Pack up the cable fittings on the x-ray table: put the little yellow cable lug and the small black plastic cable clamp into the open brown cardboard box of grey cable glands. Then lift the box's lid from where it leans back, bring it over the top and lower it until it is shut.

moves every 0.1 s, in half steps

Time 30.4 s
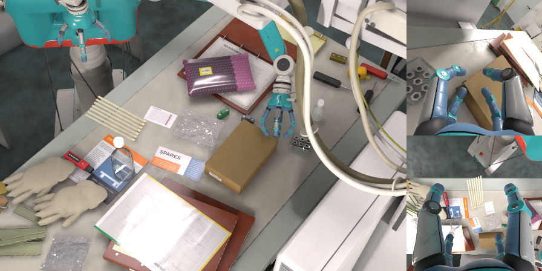C555 R419818558501600501600499509126t500427623i572500623m500572623r428500623e357785590 L563884521487551415479415452045t500529623i529500623m500470623r471500623e537835627

L506498509
hold
hold
hold
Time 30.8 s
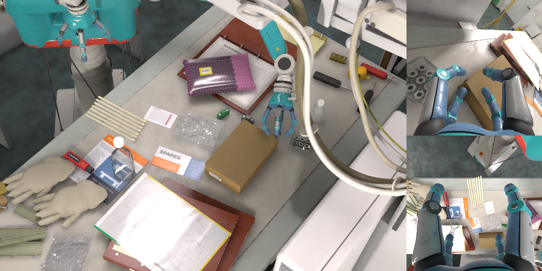C555 R419818558501600501600499509126t500427623i572500623m500572623r428500623e357785590 L564884521487551415479414453045t500529623i529500623m500470623r471500623e537835628

L506488515
L514474528
L518454536
L516438535
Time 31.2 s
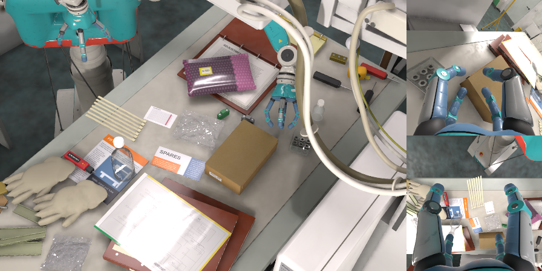C555 R419818558501600501600499509126t500427623i572500623m500572623r428500623e357785590 L567878527487551415479414453045t500529623i529500623m500470623r471500623e538832632

L514430531
L511428526
L510434520
L508446516
